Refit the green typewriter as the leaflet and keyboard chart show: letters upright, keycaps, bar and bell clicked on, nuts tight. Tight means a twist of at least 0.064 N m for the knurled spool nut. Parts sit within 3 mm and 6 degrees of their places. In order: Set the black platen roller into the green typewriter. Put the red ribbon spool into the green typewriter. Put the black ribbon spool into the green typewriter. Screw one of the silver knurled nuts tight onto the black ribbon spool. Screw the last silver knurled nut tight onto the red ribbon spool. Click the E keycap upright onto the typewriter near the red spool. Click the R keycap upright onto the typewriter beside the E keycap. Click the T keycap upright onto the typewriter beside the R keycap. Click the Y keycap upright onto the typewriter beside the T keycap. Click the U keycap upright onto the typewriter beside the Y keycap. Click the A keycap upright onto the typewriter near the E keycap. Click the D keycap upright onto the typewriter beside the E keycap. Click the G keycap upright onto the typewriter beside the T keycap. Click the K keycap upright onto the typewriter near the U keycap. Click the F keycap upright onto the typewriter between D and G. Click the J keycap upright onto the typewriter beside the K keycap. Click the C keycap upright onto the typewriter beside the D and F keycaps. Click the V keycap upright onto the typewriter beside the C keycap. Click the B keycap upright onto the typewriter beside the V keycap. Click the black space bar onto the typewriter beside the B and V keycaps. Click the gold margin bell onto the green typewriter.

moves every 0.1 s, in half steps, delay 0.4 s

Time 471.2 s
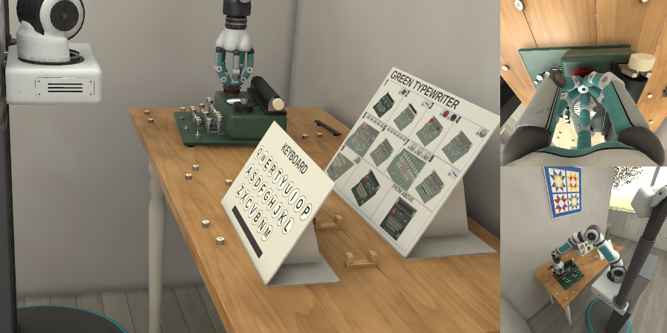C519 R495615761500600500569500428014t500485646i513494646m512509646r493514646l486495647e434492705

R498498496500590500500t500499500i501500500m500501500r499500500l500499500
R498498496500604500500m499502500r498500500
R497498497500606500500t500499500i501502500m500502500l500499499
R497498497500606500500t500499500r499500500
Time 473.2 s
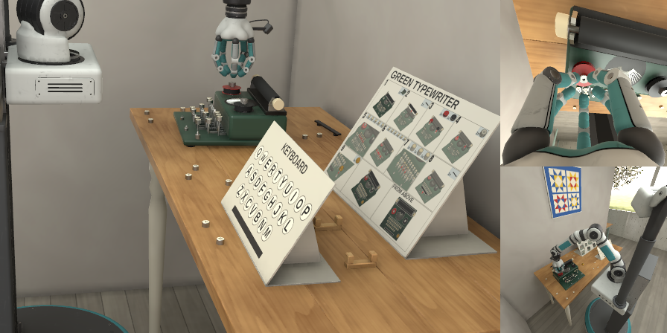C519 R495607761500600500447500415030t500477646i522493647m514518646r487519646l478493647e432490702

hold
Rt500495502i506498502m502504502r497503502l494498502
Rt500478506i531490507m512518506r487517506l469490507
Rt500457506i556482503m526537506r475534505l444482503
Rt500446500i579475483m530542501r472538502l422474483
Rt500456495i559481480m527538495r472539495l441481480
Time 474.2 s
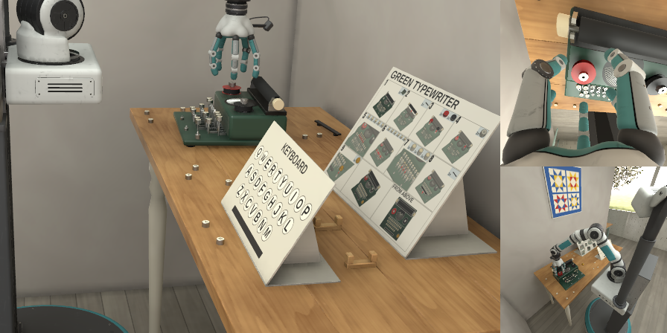C519 R495605761500600500447500415106t500436653i574476651m536549653r466547653l427476651e431489702

R492494497500496500500t500508500m499498500r501499499
R475486493500486500500t500512500m496495500r503496499
R456482488502466499500t500512500m495493500r505493499
R439496484502434499500t500509500m494492500r505492500
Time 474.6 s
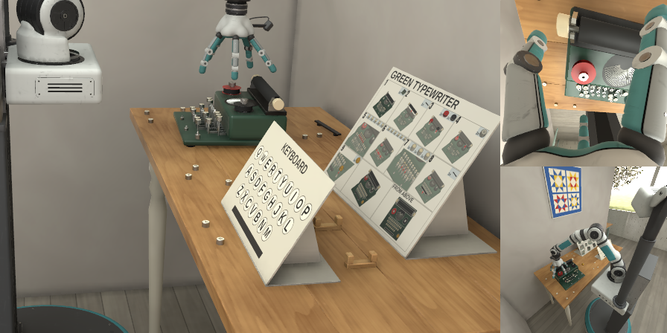C519 R495605761500600500447500415158t500410647i609465633m553572647r448572647l391465633e431489702

R430516484500408500500t500507500m494492500r506492500
R430528484498400501500t500505500m494491500r506491500
R432530483498398501500t500504500m493491500r507491500
R434532482501396502500t500505500m493491500r507491500
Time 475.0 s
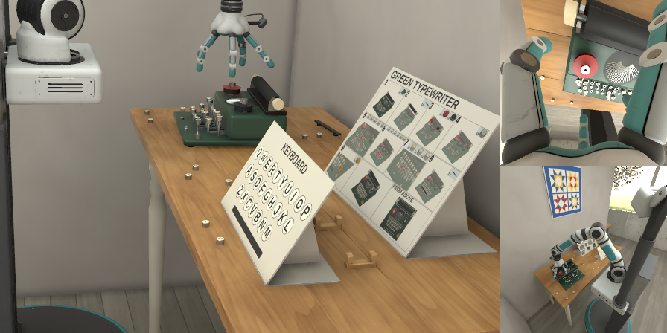C519 R490604760500600500458500409148t500421647i613464629m549568647r451568647l387463629e427486700

R435532484501396502500t500506500m493491500r507491500
R437534483500398500500t500507500m493491500r507491500
R437536485500398500500t500507500m493490500r507490500
R437538485500398500500t500507500m493490500r507490500
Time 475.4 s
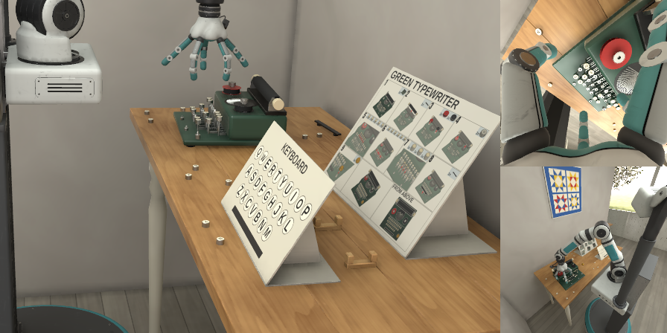C519 R475609757501600500529499404126t500428647i613464629m542557647r458557647l387463629e421483697

R437540485500398500500t500508500m493490500r507490500
R439540484501398502500t500508500m493490500r507491500
R441542484501398502500t500508500m493490500r507491500
R444548485500402500500t500509500m493490500r507490500
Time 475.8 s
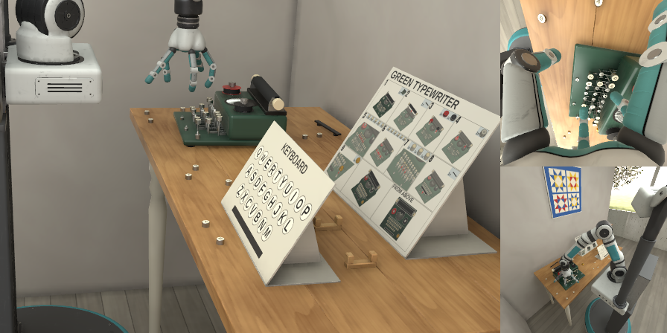C519 R461617754501600500588500452103t500436647i613464629m533546647r467547647l387463629e417481697

R451552486500416500500t500510500m493491500r507490500
R466550491500446500500t500511500m497495500r503495500
R480540493500474500500t500511500m497496500r503496500
R490522496t500511500r502497500
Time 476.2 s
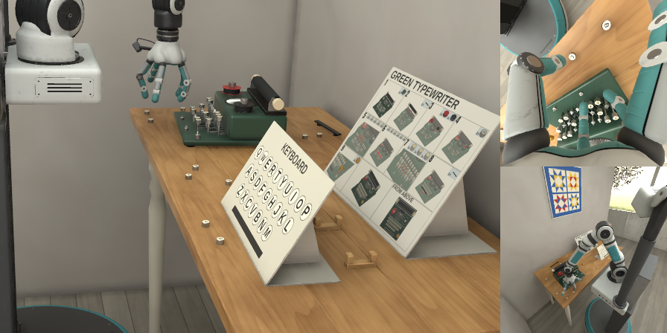C519 R448626751500600500596500527078t500446647i613464629m525535647r475535647l387463629e415482700

R497504497t500508500m499499500r500499500
Rt500504499i498500502m497496499r503496499l501500501
Rt500502500i500500501m499499500r501499500l500500499
R499502498t500504500m498498500r502497500
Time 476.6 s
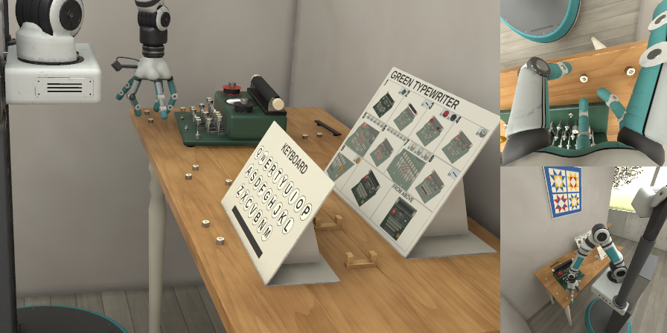C519 R441637749500600500575500566056t500459647i613464629m519527647r480527647l387463629e416485706

R500516500500506500500t500507500m497496500r503496500
R500524500500512500500t500510500m495493500r505493500
R500518500t500511500m494491500r506491500l497499497
R499508498t500511500m493491500r507491500
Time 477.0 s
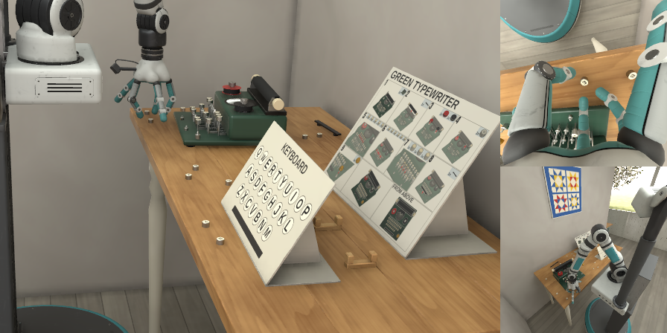C519 R440637749500600500575500566046t500467646i613463629m517524647r483524646l388463630e416485707

Rt500511500m493491500r507491500
R498502496t500505500m496495500r504495500
Rt500506500m497496500r503496500
Rt500503498m498498498r502498498l497499497
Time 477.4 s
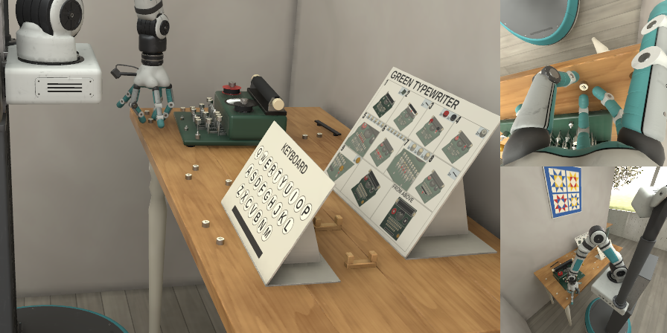C519 R440641750500600500579500562030t500477647i611464631m513518647r487518647l391465633e418487710

Rt500505497i498500501m497497497r503497497l500500499
Ri496501503l502501502
Ri496501504m498497498r502497498l503501502
Rt500503498l502501501
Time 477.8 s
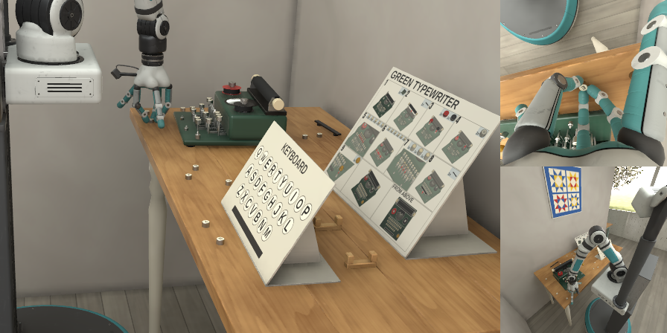C519 R440641750500600500579500562012t500485647i611464631m508511647r492511647l391464632e418487710

R503494497i500501500l501500501
R509470496502504499500i499500500l505502503
R527444497502510495500i498501502l505502504
R560430494503524488500i496501503l503501502
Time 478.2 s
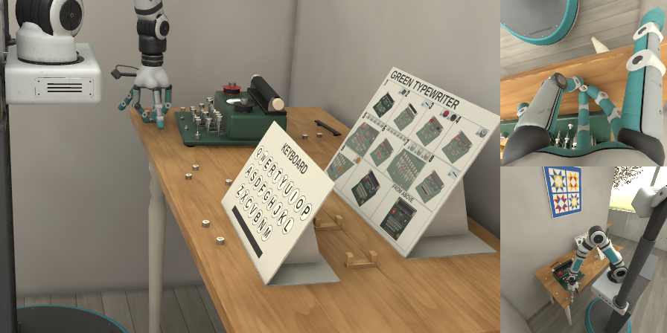C519 R440642750500600500579500562011t500486646i605466636m508511646r492511646l394466635e418488710

R591430494505534481500l504501502
R608436493508540477500i499500500l502500501
R613446496510540478500i500500499l503501501
R609460495511536480500i499500500
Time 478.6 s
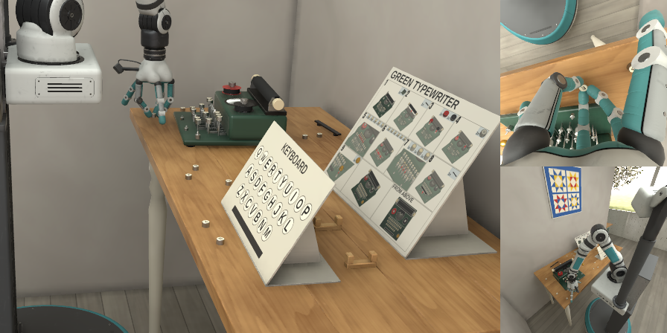C519 R443636750502600501581498559011t500486646i604466637m508511646r492511646l398467638e416484705

R594480495508528483500i496501502
R561508496504518490500
R532526498
R513518499501502497500
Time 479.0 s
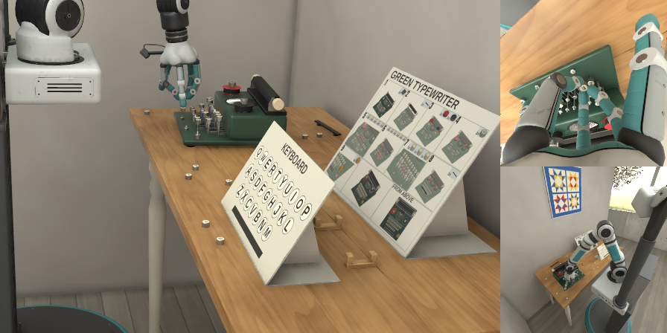C519 R465622749517599504592483534011t500486646i601467638m508511646r492511646l402468640e416481696

hold
hold
hold
R499502498499496498500
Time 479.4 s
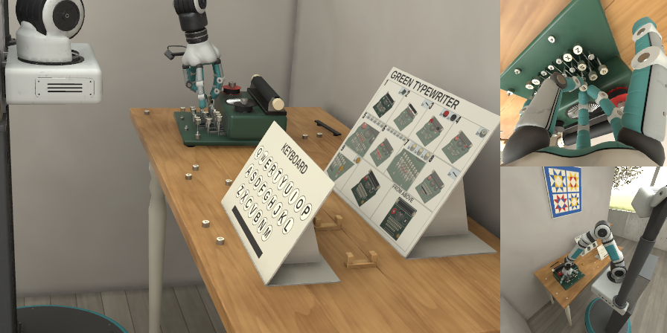C519 R480623748525597505595475520011t500486646i598468640m508511646r492511646l403469640e421483697

R499506498499494498500
R498508496
R498506496
R499506498
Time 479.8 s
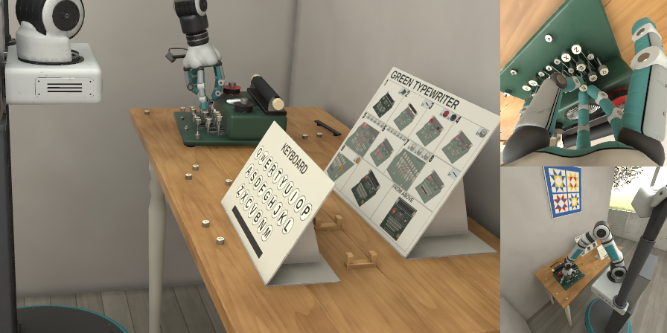C519 R481623748525597505595474520011t500486646i598468640m508511646r492511646l403469640e422483698

R499506498
hold
Rt500504498r503500499
hold
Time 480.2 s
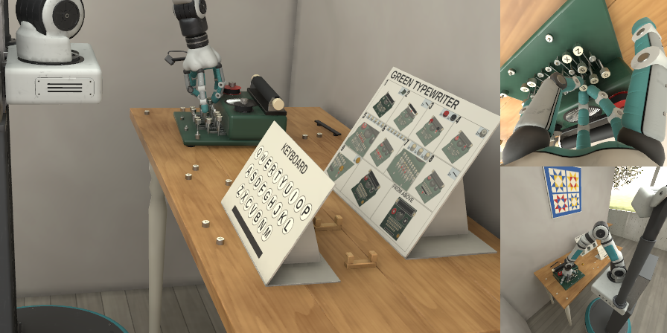C519 R481625748526596505594474522011t500486646i598468640m508511646r492510646l403469640e422484699

hold
Rt500502499m499499499r501500500
R501502497501502502500t500499500m499500500r499500500
R501502497501500502500m500501500
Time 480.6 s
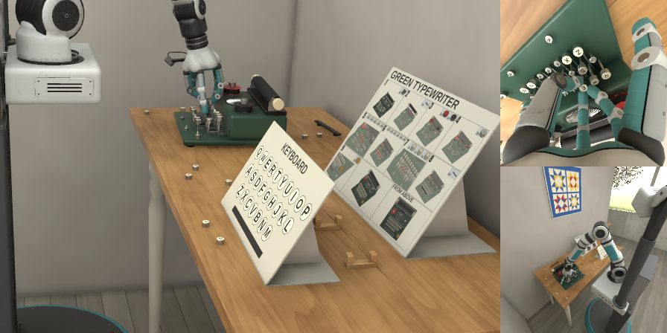C519 R480625748526596505594473522011t500486646i598468640m508510646r492510646l403469640e423484699

Rm501501500r499501500
R499502498498498501500t500500499m501502500r499502500
R499502498498498501500t500499500r499503501
Rt500498500m502504501r497504501
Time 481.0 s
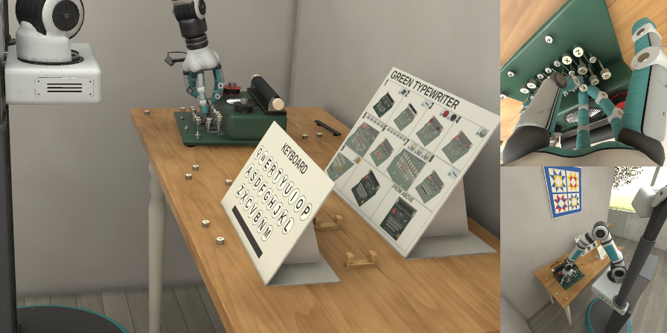C519 R480625748526596505594474521011t500485647i598468640m508510646r492510646l403469640e423484699

Rm503505501r497505501
Rr497506502
Rm503505502
Rt500501500i505498497m504506503r496507504l495498497
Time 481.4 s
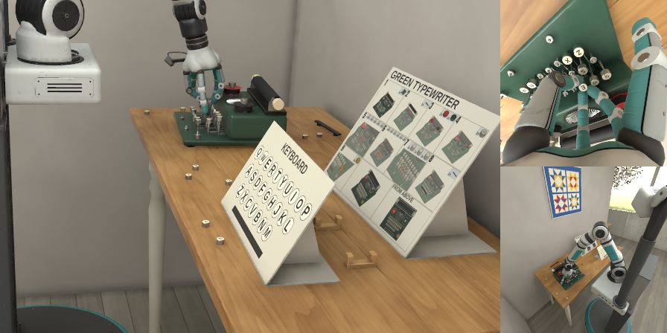C519 R480626748526597505594474523012t500483647i598468640m508511645r492509645l403469640e423484699

R502486499t500504500i515495489m500500502r499502503l484495489
R499466498t500505500m499499502r501500502
R496466491503502501500t500505500m497497501r503498501
R495486478503506501500t500505500m496495500r504496500
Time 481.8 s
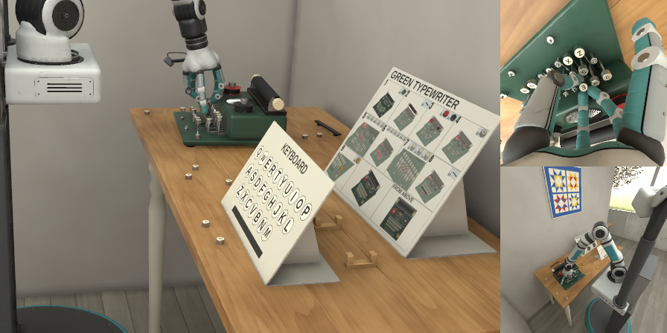C519 R480626748526597505594474523015t500482647i598468640m509512645r491511644l403469640e423484699

R497502477502508499500t500503499i501500499m498497499r502498499
Rt500505497i496502503m497496497r503496497l502500502
Rt500501499i501500500m498498499r501498499l499500499
Rt500503499i499501501m497497498r503497499l501500500
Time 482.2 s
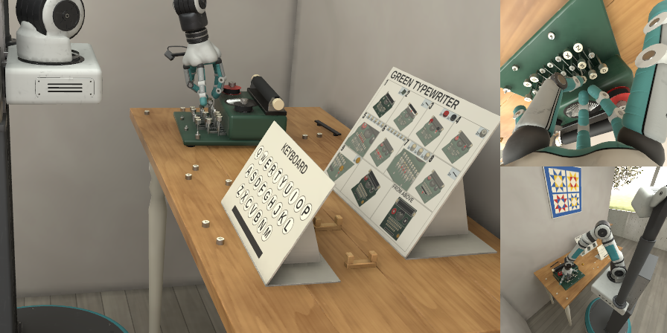C519 R480621748525597505594474522013t500486647i611463630m509512647r492512647l388464630e420482696

Ri496501503l503501502
R493500505500516500500i494502505m497497498r503498498l506502505
R482504514501540502500t500498502i503499498m499501501r501501501l497499498
R476506521500556500500
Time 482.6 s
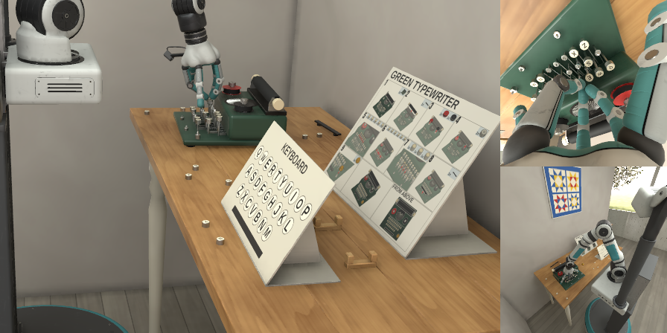C519 R480622745526596505595474519004t500491645i610464631m507508646r493508646l389464631e420481695

R481508517500548500500
R495508509
R504506498500506500500r501500499
R507502495
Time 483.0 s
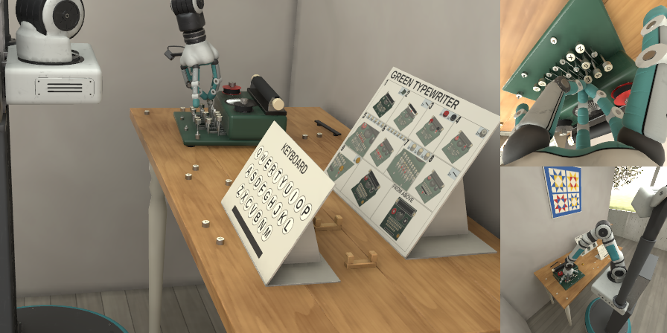C519 R478622747526597502596474506002t500492645i608465633m507507646r494507646l391465633e420482697

R507500497500496500500
R507500497500492500500
R508500494500486500500
R508500494500478500500m499501500
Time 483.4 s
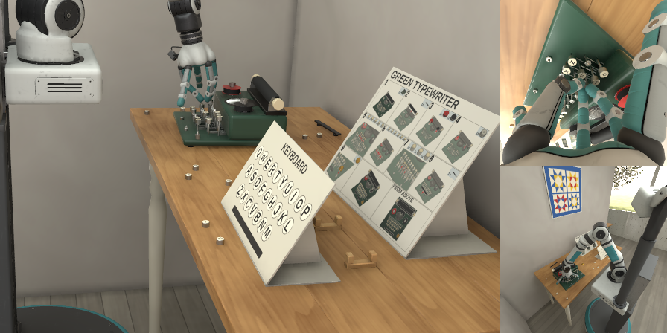C519 R477624749526597496595474485005t500490647i612464630m507508647r493508647l388464630e421484701

R507498495500478500500m499503500
R503494497
R502488488500486500500
R503484477500466500500m499500500
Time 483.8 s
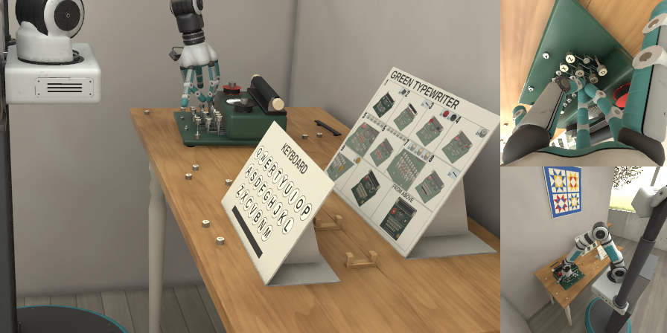C519 R478624749526597497596474490003t500490647i612464630m507506646r493507646l388464630e421484701

R502486475502462499500
R500492485502480499500
hold
hold
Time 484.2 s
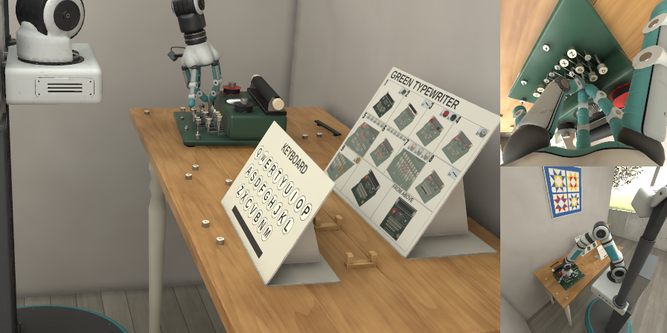C519 R479623748526597500597474503005t500490647i612464630m507508646r493509647l388464630e421483699

hold
R499498498500500500500
R499500503500506500500
R497506514500518500500
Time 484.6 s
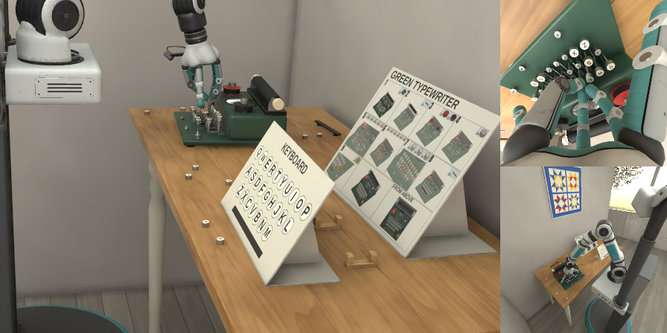C519 R480621745526596505595474519005t500490647i612464630m507508647r493509647l388464630e420481695

R496510517500520500500
R496510510
R497506503
hold
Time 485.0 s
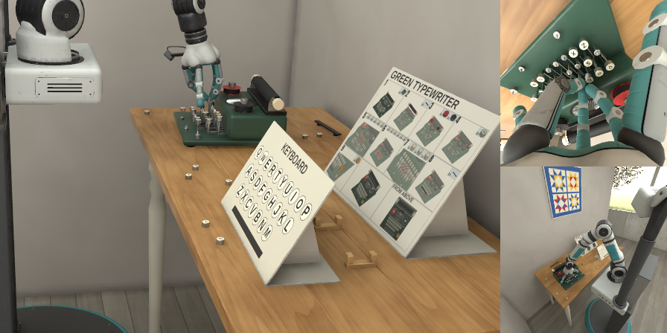C519 R480622745526597505595474517005t500490647i612464630m507508647r493509647l388464630e420482695

R498500496500488500500
R500502494500464500500
R499500492500460500500
R500500494500476500500r502500500
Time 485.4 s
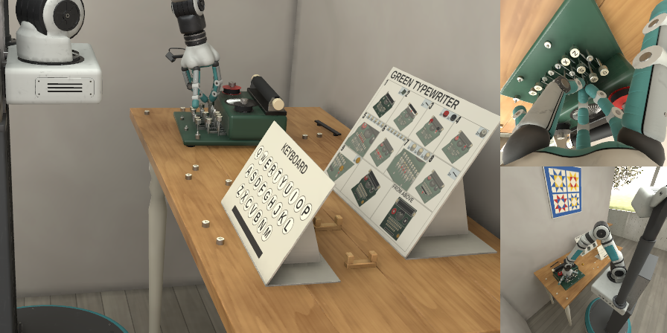C519 R479624748526597502596474509005t500490647i612464630m507508647r493509647l388464630e421483699

hold
R499496498501500502500m498500500
R499490492501510502500
R501484482500520500500
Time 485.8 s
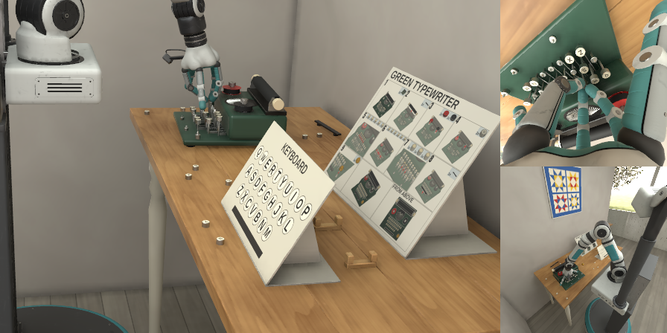C519 R479624748525597507593474527005t500490647i612464630m507508647r493508647l388464630e421483697

R503484481500520500500m499500499r501499499
R502490488
hold
Rm499500500r501500500
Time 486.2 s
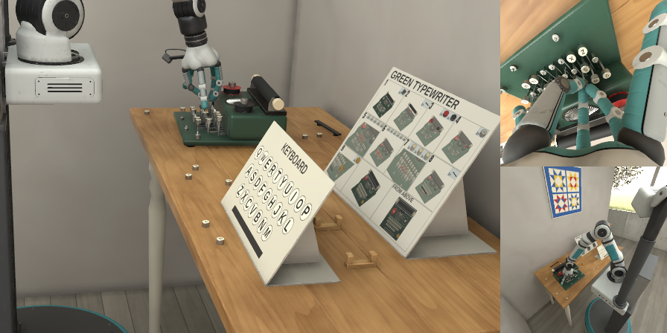C519 R479623747524597507593474528005t500490647i612464630m507508647r493509647l388464630e421482696

hold
R497502503
R495508513
R495510515
R498508510
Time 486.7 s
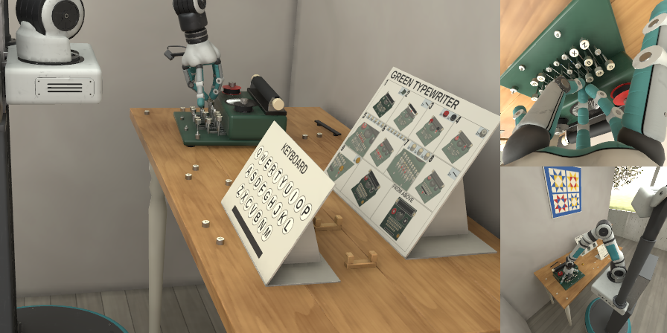C519 R480621745525597505595475519005t500490647i612464630m507508647r493508647l388464630e420481695

R497508503
R497508499
R499510498
R499512498r502499499
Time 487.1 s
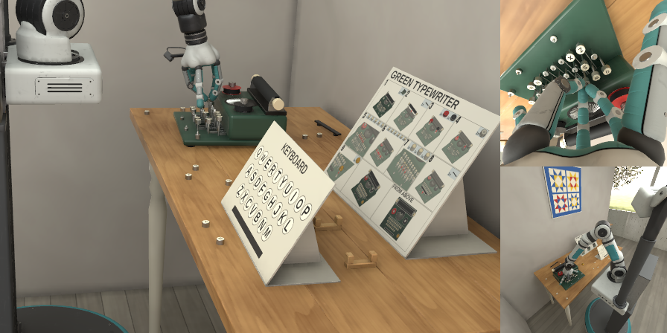C519 R479623747525597505595475519005t500490647i612464630m507508647r493509647l388464630e421482697

R497514497500500500500
Rm499500500r503499499
R497508497m499500500r504499499
R498498496
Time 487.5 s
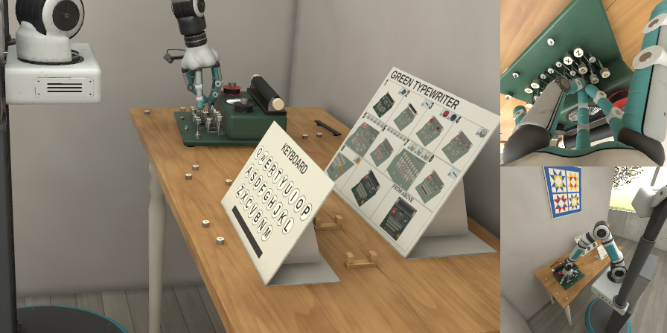C519 R479624748525597505595474519005t500490647i612464630m507508647r492509647l388464630e422483698

R500488489r505499499
R502482480
R501482478r501499500
R501490487
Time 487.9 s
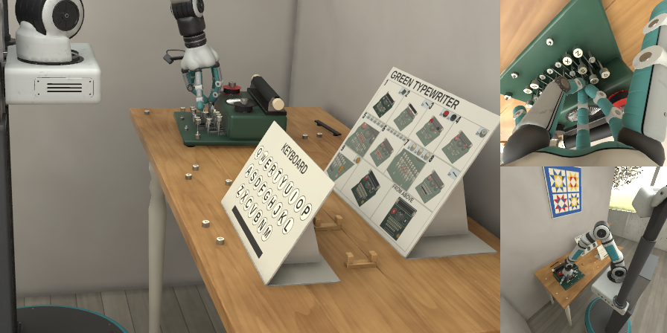C519 R479624748526596506594473519006t500490647i612464630m506508647r492509647l388464630e421483698

hold
Rr501500499
hold
R499488487t500497499m500502499r499502499
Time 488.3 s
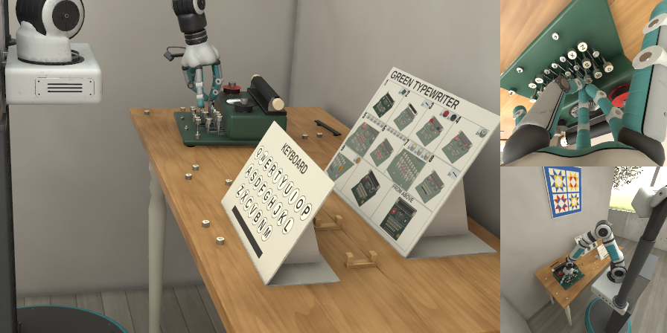C519 R480622745525597505595474519005t500490647i612464630m507508647r494508647l388464630e420482695

R500472470t500494500m503505500r497505500
R505466439500498500500t500491500m505508500r496507500
R508474405499496503500t500489500m506509500r494509500
R510486381497494503500t500490500m506509500r494509500
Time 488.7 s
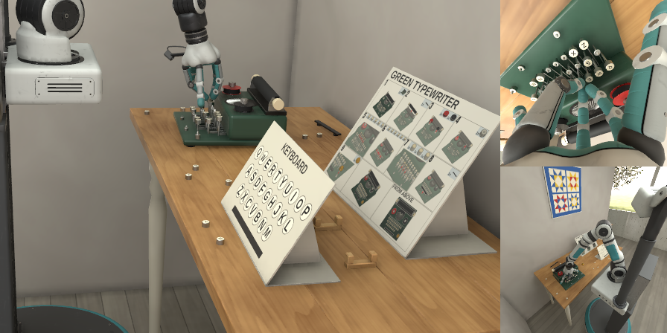C519 R480621745525597505595474519005t500490647i612464630m507508647r493508647l388464630e420481695

R511496372495492504500
R511504372495490504500
R511508372495490504500
R512508369495490504500
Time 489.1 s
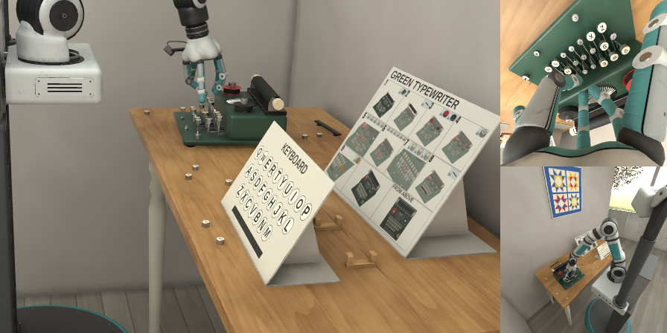C519 R481616733525597506594475521021t500481647i612464630m511515646r489514646l388464630e416477686

R512510369494488507500
R512510369494488507500
R512512369495488504500
R512512369495488504500
